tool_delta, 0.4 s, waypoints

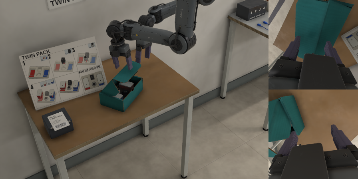R -1 1061 1640, -12 97 -21, 51 24 83, 94. L -101 991 1464, 15 99 -8, -87 16 47, 69. Base. Camera 1203, -3 62 79, 100 5 0

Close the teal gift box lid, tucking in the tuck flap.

R500500500500500499500 L500509529500501499500 B500500500
